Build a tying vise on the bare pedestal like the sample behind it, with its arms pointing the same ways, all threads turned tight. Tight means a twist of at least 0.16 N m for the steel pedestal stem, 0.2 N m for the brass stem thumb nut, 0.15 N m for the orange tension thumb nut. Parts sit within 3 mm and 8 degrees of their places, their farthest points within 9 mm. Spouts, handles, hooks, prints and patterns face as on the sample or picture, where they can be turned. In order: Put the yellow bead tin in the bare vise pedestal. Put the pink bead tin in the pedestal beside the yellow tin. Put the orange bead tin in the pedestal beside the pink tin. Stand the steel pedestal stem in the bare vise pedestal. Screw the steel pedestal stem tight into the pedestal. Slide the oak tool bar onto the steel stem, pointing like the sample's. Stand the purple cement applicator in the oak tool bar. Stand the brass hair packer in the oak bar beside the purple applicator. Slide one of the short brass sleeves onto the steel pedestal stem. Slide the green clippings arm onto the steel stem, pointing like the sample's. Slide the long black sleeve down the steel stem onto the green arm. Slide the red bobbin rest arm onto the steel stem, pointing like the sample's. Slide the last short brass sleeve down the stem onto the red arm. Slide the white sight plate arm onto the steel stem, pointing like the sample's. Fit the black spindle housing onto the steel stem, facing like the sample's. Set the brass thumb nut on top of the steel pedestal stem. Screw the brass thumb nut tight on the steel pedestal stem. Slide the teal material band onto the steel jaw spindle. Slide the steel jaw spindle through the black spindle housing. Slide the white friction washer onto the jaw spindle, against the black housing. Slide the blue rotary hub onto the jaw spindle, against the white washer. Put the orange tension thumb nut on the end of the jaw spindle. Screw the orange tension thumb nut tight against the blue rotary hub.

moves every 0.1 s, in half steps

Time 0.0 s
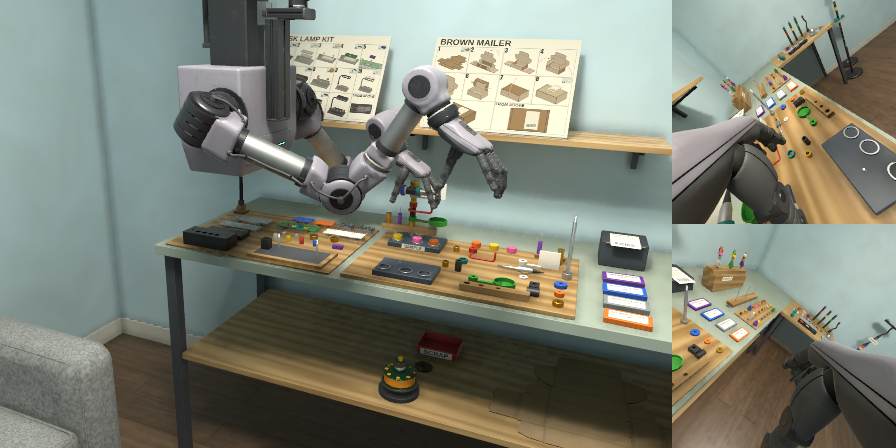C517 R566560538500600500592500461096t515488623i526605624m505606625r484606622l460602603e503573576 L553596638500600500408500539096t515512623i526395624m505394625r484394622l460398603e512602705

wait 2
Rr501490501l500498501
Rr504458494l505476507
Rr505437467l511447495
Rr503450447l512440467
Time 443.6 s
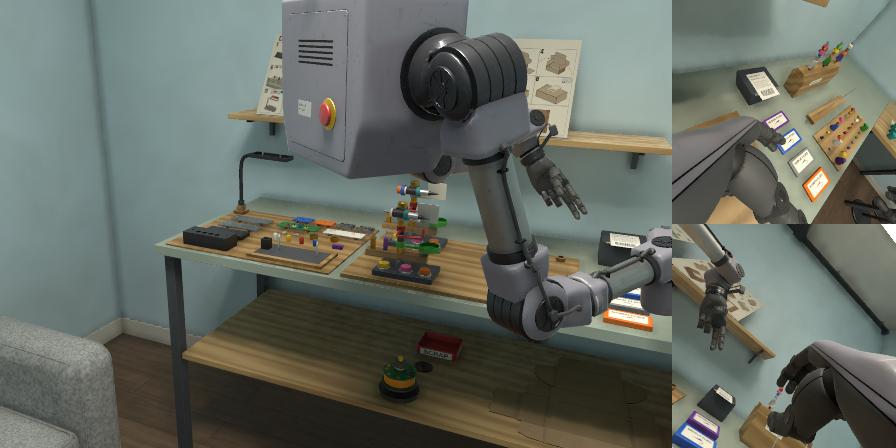C517 R666595537543550575520413546032t515523624i523571625m505570625r489540566l473538559e571584452 L644584599517553417432445451096t515513623i526394624m505394625r489460566l473463559e552556580

hold
hold
hold
hold
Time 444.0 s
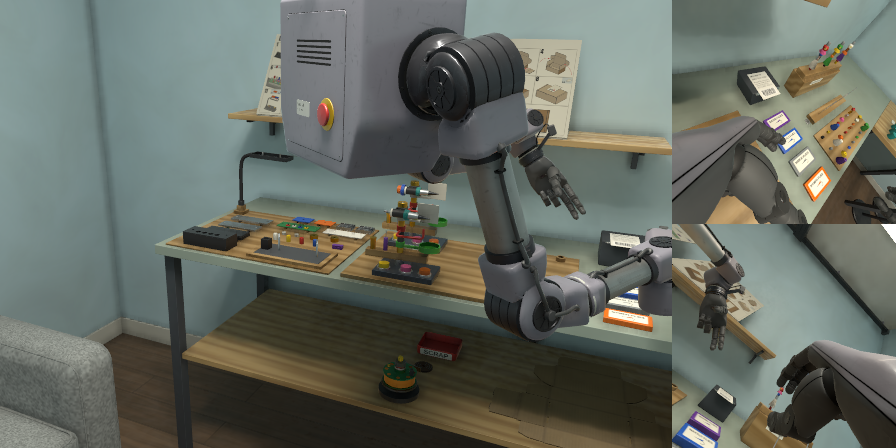C517 R666595537543550575521413545032t515523624i523571625m505570625r489540566l473538559e570584452 L643584600517553417432445451096t515513623i526394624m505394625r489460566l473463559e551556580

hold
L501512496513512496500t500497501i500503501m500503500
L503526492526526490500t500494501i499506501m500507500
L504542488536536487500t500491501i499509501m500510500
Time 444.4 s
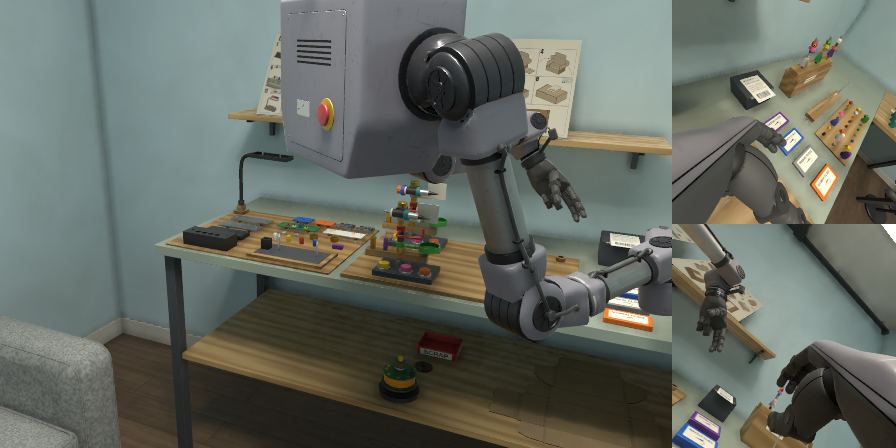C517 R666595537543550575521413545032t515523624i523571625m505570625r489540566l473538559e570584452 L643588599510562422424454454094t515508624i525399626m505399625r489460566l473463559e552555579

L502554486542542486500t500489501i499510500m500511500
L503562482543544484500t500489500i499510500m500511500
L503568480545546484500t500489500i499510500m500511500
L501570482545544484500t500489500i499510500m500511500
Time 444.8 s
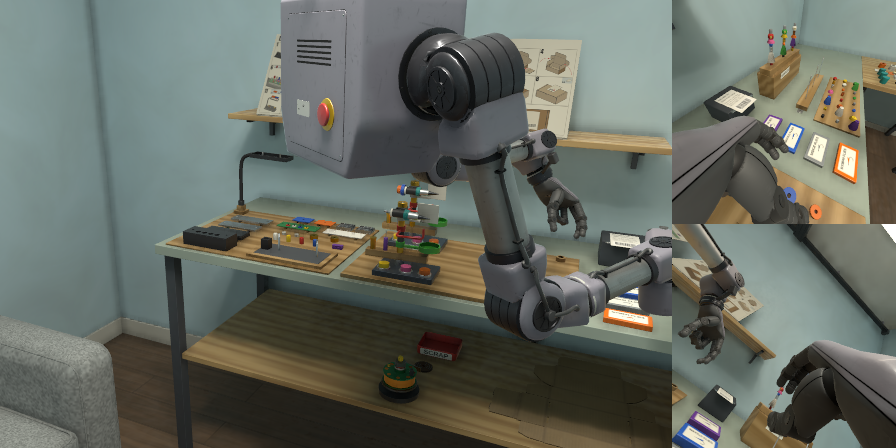C517 R666595537543550575521413545032t515523624i523571625m505570625r489540566l473538559e570584452 L643603596496583444408476470067t515494624i524413626m505413625r489460566l473463559e554556574

L501568482545544482500t500489500i499510500m500510500
L499570482545544482500t500499500i500499500m500501500
L499568482545544484500t500495500i500502500m500502500r500500498l500500499
L499566482545544484500t500499500i500503500m500503500r500500501l500500501
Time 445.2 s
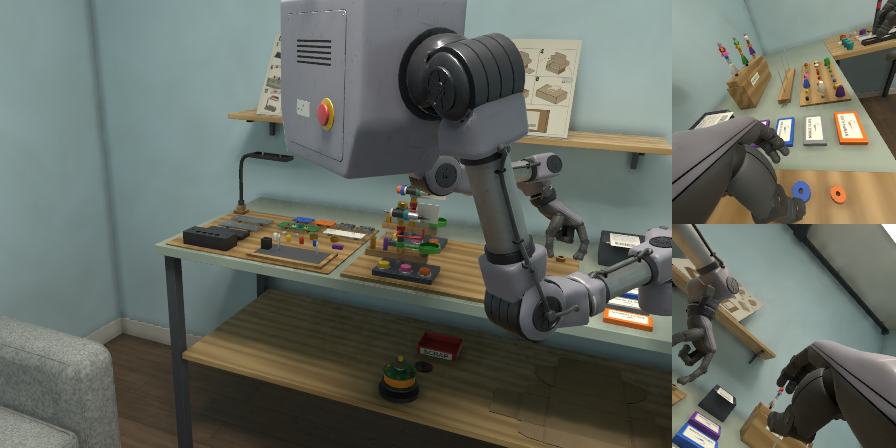C517 R666595537543550575521413546032t515523624i523571625m505570625r489540566l473538559e570584452 L643617594494597475400493497054t515487625i524417626m505419625r489460565l473463559e553560567

L498562484543542484500t500496500i500504500m500505500r500500501
L498550488536536487500t500497500i500505500l500500501
L497538493528528490500t500496500i500502500r500500499l500500499
L500520498515516494500t499500500m500501500r500500499l500500499
